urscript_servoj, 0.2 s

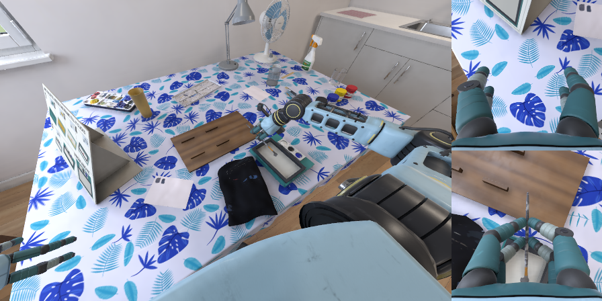R joints -7 79 -3 111 82 -53 80, 485 -363 81, 46 26 -85, 50 -87 0, 0, tips 19 -7 130, 19 9 130, -19 8 130, -19 -9 131. L joints -1 146 -43 140 45 9 151, 351 361 122, 46 -21 -87, -42 -91 0, 112, tips 19 66 131, 19 -66 131, -19 -66 131, -19 66 131. Torso joints 622. Base. Head -26 52. Camera 120 -33 565, 55 -27 -79, -44 -90 0
servoj([-0.1206, 1.3819, -0.0544, 1.9405, 1.4236, -0.9270, 1.3876]) # right
rq_move(255) # right
set_thumb([0.019, -0.007, 0.130]) # right
set_index([0.019, 0.009, 0.130]) # right
set_middle([-0.019, 0.008, 0.130]) # right
set_ring([-0.019, -0.009, 0.131]) # right
servoj([-0.0238, 2.5530, -0.7463, 2.4453, 0.7803, 0.1501, 2.6323]) # left
rq_move(0) # left
set_thumb([0.019, 0.066, 0.131]) # left
set_index([0.019, -0.066, 0.131]) # left
set_middle([-0.019, -0.066, 0.131]) # left
set_ring([-0.019, 0.066, 0.131]) # left
set_torso([0.622])
set_base([0.000, 0.000, 0.0000])
set_head([-0.4538, 0.9090])

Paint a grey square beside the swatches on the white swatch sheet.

servoj([-0.1134, 1.3862, -0.0636, 1.9393, 1.4265, -0.9223, 1.3883]) # right
set_thumb([0.019, 0.005, 0.124]) # right
set_index([0.019, -0.009, 0.121]) # right
set_middle([-0.019, -0.010, 0.121]) # right
set_ring([-0.018, 0.009, 0.122]) # right
servoj([-0.0238, 2.5546, -0.7463, 2.4454, 0.7804, 0.1517, 2.6330]) # left
